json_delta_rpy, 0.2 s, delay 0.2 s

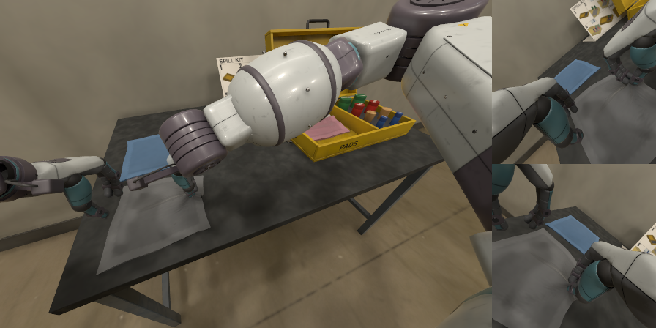R 603 2 54, 0 0 -100, 99 16 0, 0, tips 24 49 152, 29 68 154, 8 62 155. L 609 190 90, 2 0 -100, -97 25 -2, 39, tips 21 -28 153, 30 -88 155, 6 -88 154. Base. Head -22 42. Camera 256 -31 432, 69 -28 -67, -37 -93 0

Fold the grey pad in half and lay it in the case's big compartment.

{"right": {"position": {"x": 0.7, "y": 1.5, "z": 10.8}}}
